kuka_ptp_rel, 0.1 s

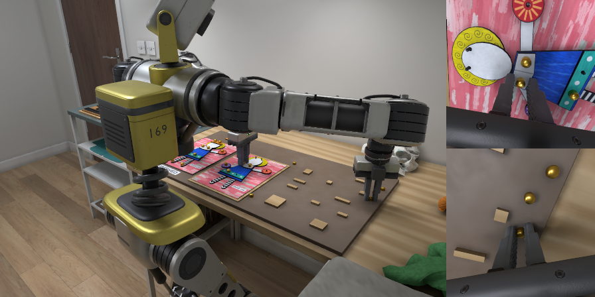R joints 84 60 -107 89 87 -68 -5, 455 -355 24, 0 0 -100, 57 -82 0, 12. L joints 90 24 -112 112 81 -70 4, 353 58 45, 0 0 -100, -100 -8 0, 19. Torso joints 390. Base. Camera -427 -668 555, 63 67 -40, 72 -70 -3

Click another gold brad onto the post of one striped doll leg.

R: PTP_REL {A1 0.80, A2 0.48, A3 0.44, A4 0.97, A5 0.13, A6 -1.17, A7 0.36}
R: GRIP(0.0)
L: PTP_REL {A1 0.44, A2 0.13, A3 0.36, A4 0.25, A5 0.55, A6 -0.38, A7 -0.09}
